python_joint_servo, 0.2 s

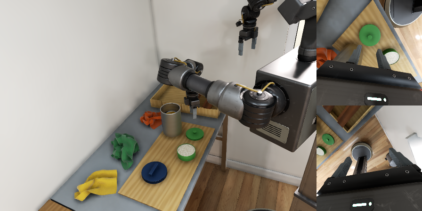R joints 139 36 -126 108 -75 35 154, 484 -309 426, 0 0 -100, 0 -100 0, 110. L joints 97 10 -113 90 -68 6 51, 533 91 165, 0 0 -100, -87 48 0, 44. Torso joints 866. Base. Camera -265 858 961, 70 -47 -54, -62 -78 -12
right.servo_j([2.430, 0.635, -2.207, 1.892, -1.302, 0.608, 2.691])
right.gripper.move(0.110)
left.servo_j([1.684, 0.166, -1.968, 1.566, -1.194, 0.110, 0.892])
left.gripper.move(0.044)
torso.move(0.866)
base.move(0.000, 0.000, 0.000)

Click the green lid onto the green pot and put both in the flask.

right.servo_j([2.430, 0.636, -2.207, 1.893, -1.302, 0.607, 2.692])
left.servo_j([1.592, 0.149, -1.992, 1.518, -1.154, 0.039, 0.911])
